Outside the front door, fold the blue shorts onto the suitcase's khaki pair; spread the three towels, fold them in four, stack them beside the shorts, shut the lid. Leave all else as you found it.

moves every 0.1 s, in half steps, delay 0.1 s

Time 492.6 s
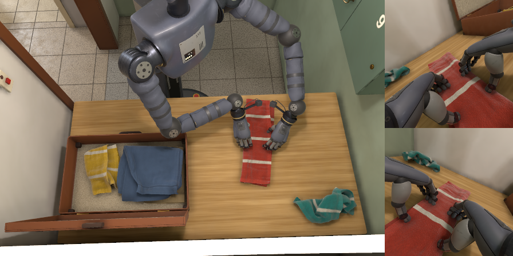C570 R566844364531595497507494400064t515507625i521586625m504587625r488587621l473589609e475798359 L588844362471596504530505595064t515493625i521414625m504414625r488413622l472412609e603766453

Rt499503499i500495500m500495500r500495500l500496500 Lt500496500i500505500m500505500r500505500l500505500
Ri500495500m500495500r500495500l500495500 Li500505500m500505500r500505500l500505500
Rt499504500i500495500m500495500r500495500 Li500505500m500505500r500505500l500505500
Rt500505500i500495500m500495500r500495500l500496500 Lt499496500i500505500m500505500r500505500l500505500
Rt500505500i500495500m500495500r500495500l500496500 Lt499495500i500504500m500505500r500505500l500505500
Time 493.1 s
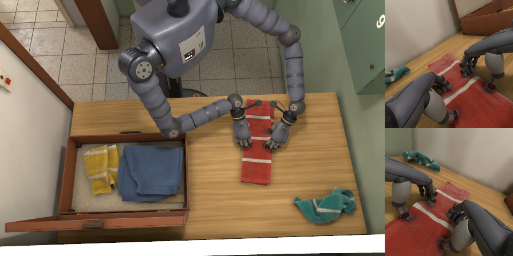C570 R566845364532595497507494400053t515510624i521578625m504580625r488579621l473581609e475798359 L588844362471596504530505595051t516488625i521423625m504421625r488420622l472421609e603766453

Rt500505500i500495500m500495500r500495500l500495500 Li500504500m500505500r499505500l500505500
Rt499505500i500495500m499495500r500496500l500496500 Lt500495500i500504500m500505500r499505500l500505500
Rt499505500i500495500m499495500r500496500l500495500 Lt500495500i500504500m500505500r499505500l500505500
Rt499505500i500495500m500495500r500496500l500495500 Lt500495500i500504500m500506500r500505500l500505500
Rt500505500i500495500m500495500r500496500l500495500 Lt500494500i500504500m500506500r500505500l500505500
